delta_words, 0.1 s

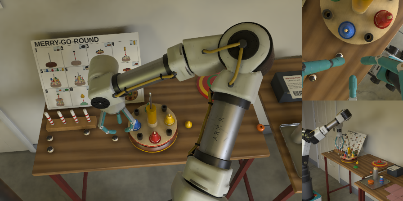R -146 840 487, 2 100 0, 11 -1 -99, 35, tips 0 -24 200, 21 12 200, -20 12 199. Base. Camera 979, -4 81 58, 100 4 0

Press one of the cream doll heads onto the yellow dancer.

R left 34 down 61 away 20 cw 1 tipleft 1 close 1i500500500m500500500
